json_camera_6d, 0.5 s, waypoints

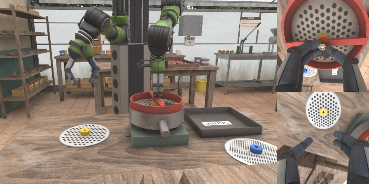R -212 -45 780, 0 97 25, 83 -15 54, 50, tips 0 -34 146, 12 33 147, -12 33 147. L 78 3 848, 0 98 18, 3 -18 98, 8, tips 0 14 145, 12 -14 146, -12 -10 145. Base. Camera 1189, 0 -97 -26
{"right": {"position": [-0.212, -0.045, 0.780], "rotation": [-0.563, -0.209, 0.799, 0.826, -0.146, 0.544], "gripper": 0.050, "thumb": [0.000, -0.034, 0.146], "index": [0.012, 0.033, 0.147], "middle": [-0.012, 0.033, 0.147]}, "left": {"position": [0.078, 0.003, 0.848], "rotation": [-1.000, -0.003, 0.031, 0.031, -0.181, 0.983], "gripper": 0.008, "thumb": [0.000, 0.014, 0.145], "index": [0.012, -0.014, 0.146], "middle": [-0.012, -0.010, 0.145]}, "base": [0.000, 0.000, 0.000]}

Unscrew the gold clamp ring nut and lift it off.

{"right": {"position": [-0.212, -0.045, 0.780], "rotation": [-0.563, -0.210, 0.799, 0.826, -0.145, 0.544], "gripper": 0.050, "thumb": [0.000, -0.034, 0.145], "index": [0.012, 0.032, 0.146], "middle": [-0.012, 0.032, 0.147]}, "left": {"position": [0.074, 0.003, 0.846], "rotation": [-0.267, 0.250, -0.931, -0.961, 0.003, 0.276], "gripper": 0.000, "thumb": [0.000, 0.003, 0.141], "index": [0.012, -0.007, 0.144], "middle": [-0.012, -0.005, 0.144]}, "base": [0.000, 0.000, 0.000]}
